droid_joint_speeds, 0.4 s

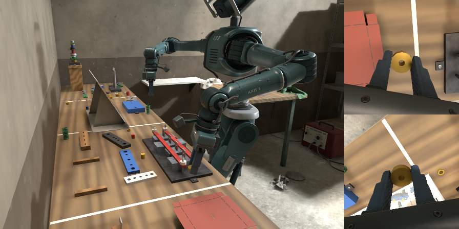R joints 89 30 -95 104 -93 85 -105, 431 -83 1030, 1 1 -100, 1 100 1, 28. L joints 100 112 -115 95 89 -62 -17, 281 620 967, 24 0 -97, 0 -100 0, 29. Torso joints 498. Base. Camera 371 1305 1344, -4 -95 -30, -100 4 1

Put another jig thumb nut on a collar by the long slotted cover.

[0.00, 0.00, 0.00, 0.00, 0.00, 0.00, 0.00, 1.00, 0.00, 0.00, 0.00, 0.00, 0.00, 0.00, 0.00, 1.00, 0.000, -0.029, -0.024, 0.483]
